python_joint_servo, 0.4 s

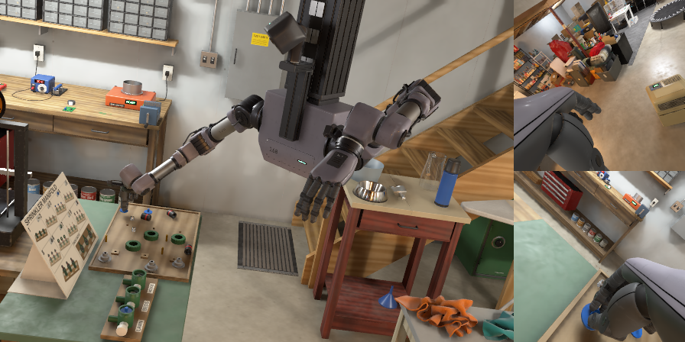R joints -23 50 77 23 -80 130, 178 -709 49, 0 0 -100, -64 -76 0, 2, tips 15 37 125, 21 55 125, 5 53 126, -11 40 60, -27 37 55. L joints -23 143 74 -26 44 166, 592 424 634, 0 0 -100, -100 0 0, 96, tips 15 12 123, 26 -105 124, 5 -106 125, -16 -106 122, -40 -102 103. Torso joints 792. Base. Camera 1642 995 1148, -76 -54 -36, -62 77 16
right.servo_j([-0.397, 0.871, 1.339, 0.393, -1.404, 2.272])
right.gripper.move(0.002)
right.move_thumb(0.015, 0.037, 0.125)
right.move_index(0.021, 0.055, 0.125)
right.move_middle(0.005, 0.053, 0.126)
right.move_ring(-0.011, 0.040, 0.060)
right.move_little(-0.027, 0.037, 0.055)
left.servo_j([-0.398, 2.494, 1.284, -0.447, 0.772, 2.894])
left.gripper.move(0.096)
left.move_thumb(0.015, 0.012, 0.123)
left.move_index(0.026, -0.105, 0.124)
left.move_middle(0.005, -0.106, 0.125)
left.move_ring(-0.016, -0.106, 0.122)
left.move_little(-0.040, -0.102, 0.103)
torso.move(0.792)
base.move(0.000, 0.000, 0.000)

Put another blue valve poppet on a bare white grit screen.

right.servo_j([-0.484, 0.771, 1.695, 0.094, -1.397, 1.993])
right.gripper.move(0.000)
right.move_thumb(0.015, 0.044, 0.122)
right.move_index(0.021, 0.051, 0.124)
right.move_middle(0.005, 0.048, 0.124)
right.move_ring(-0.011, 0.041, 0.058)
right.move_little(-0.027, 0.038, 0.053)
